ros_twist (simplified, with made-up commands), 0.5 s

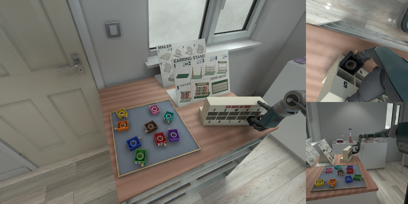R 343 -688 936, 78 -32 -53, -49 20 -85, 96, tips 14 -13 123, 24 105 124, 6 104 125, -10 40 66, -21 39 59. Base. Head -23 42. Camera 126 -36 1432, 68 -28 -67, -39 -92 0

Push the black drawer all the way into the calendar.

twist: {linear: {x: 0.004, y: -0.002, z: 0.003}, angular: {x: -0.02, y: -0.06, z: 0.00}}
gripper: {position: 0.082}
thumb: {thumb_x: 0.000, thumb_y: 0.008, thumb_z: 0.001}
index: {index_x: -0.001, index_y: -0.006, index_z: 0.000}
middle: {middle_x: 0.001, middle_y: -0.002, middle_z: 0.001}
ring: {ring_x: 0.000, ring_y: 0.000, ring_z: 0.000}
little: {little_x: 0.000, little_y: 0.000, little_z: 0.000}
cmd_vel: {linear: {x: 0.000, y: 0.000}, angular: {z: -0.002}}
head: {pan: 0.00, tilt: 0.00}
